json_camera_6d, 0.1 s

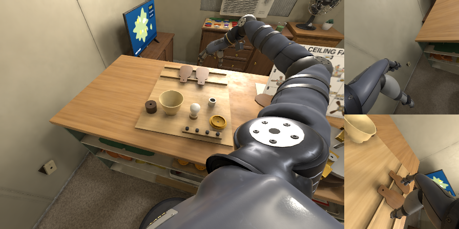R 209 -279 723, 6 45 89, -98 -16 14, 88, tips 15 -5 124, 23 98 126, 6 98 126, -10 41 66, -21 39 60. L -466 207 193, 0 64 77, 64 59 -49, 96, tips 15 12 123, 21 -106 124, 4 -106 125, -13 -107 122, -28 -104 102. Base. Head -40 50. Camera 530, 0 -64 -77
{"right": {"position": [0.209, -0.279, 0.723], "rotation": [-0.204, 0.877, -0.436, -0.978, -0.157, 0.141], "gripper": 0.088, "thumb": [0.015, -0.005, 0.124], "index": [0.023, 0.098, 0.126], "middle": [0.006, 0.098, 0.126], "ring": [-0.010, 0.041, 0.066], "little": [-0.021, 0.039, 0.060]}, "left": {"position": [-0.466, 0.207, 0.193], "rotation": [0.768, -0.494, 0.408, 0.641, 0.592, -0.489], "gripper": 0.096, "thumb": [0.015, 0.012, 0.123], "index": [0.021, -0.106, 0.124], "middle": [0.004, -0.106, 0.125], "ring": [-0.013, -0.107, 0.122], "little": [-0.028, -0.104, 0.102]}, "base": [0.000, 0.000, 0.000], "head": [-0.695, 0.881]}

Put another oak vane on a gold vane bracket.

{"right": {"position": [0.200, -0.273, 0.780], "rotation": [-0.215, 0.866, -0.452, -0.975, -0.168, 0.142], "gripper": 0.087, "thumb": [0.015, -0.005, 0.124], "index": [0.023, 0.098, 0.126], "middle": [0.006, 0.099, 0.126], "ring": [-0.010, 0.041, 0.065], "little": [-0.022, 0.039, 0.059]}, "left": {"position": [-0.466, 0.206, 0.194], "rotation": [0.768, -0.494, 0.409, 0.641, 0.591, -0.490], "gripper": 0.096, "thumb": [0.015, 0.012, 0.123], "index": [0.021, -0.106, 0.124], "middle": [0.004, -0.106, 0.125], "ring": [-0.013, -0.107, 0.122], "little": [-0.028, -0.104, 0.102]}, "base": [0.000, 0.000, 0.000], "head": [-0.694, 0.880]}
